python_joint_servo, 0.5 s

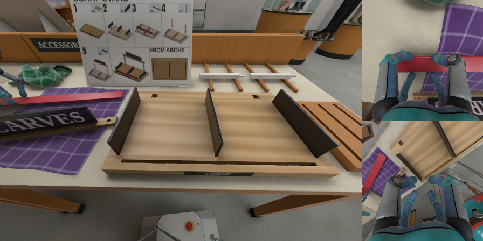R joints 102 22 -71 93 -78 92 93, 365 37 284, 1 -1 -100, -100 1 -1, 34, tips 0 -24 123, 24 0 123, 0 24 123, -24 0 124. L joints 59 62 -74 55 -87 70 -37, 521 517 31, -1 0 -100, 76 -65 0, 49, tips 0 31 123, 34 0 123, 0 -32 123, -32 0 123. Torso joints 475. Base. Head -5 47. Camera 156 -7 268, 68 -6 -73, -9 -100 0
right.servo_j([1.781, 0.377, -1.234, 1.627, -1.369, 1.612, 1.629])
right.gripper.move(0.034)
right.move_thumb(0.000, -0.024, 0.123)
right.move_index(0.024, 0.000, 0.123)
right.move_middle(0.000, 0.024, 0.123)
right.move_ring(-0.024, 0.000, 0.124)
left.servo_j([1.023, 1.080, -1.285, 0.961, -1.511, 1.219, -0.645])
left.gripper.move(0.049)
left.move_thumb(0.000, 0.031, 0.123)
left.move_index(0.034, 0.000, 0.123)
left.move_middle(0.000, -0.032, 0.123)
left.move_ring(-0.032, 0.000, 0.123)
torso.move(0.475)
base.move(0.000, 0.000, 0.000)
head.move(-0.089, 0.821)

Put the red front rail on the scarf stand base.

right.servo_j([1.781, 0.378, -1.234, 1.628, -1.369, 1.612, 1.630])
left.servo_j([1.052, 1.125, -1.276, 1.019, -1.505, 1.259, -0.623])
left.gripper.move(0.034)
left.move_thumb(0.000, 0.019, 0.119)
left.move_index(0.015, 0.000, 0.117)
left.move_middle(0.000, -0.012, 0.116)
left.move_ring(-0.013, 0.000, 0.116)
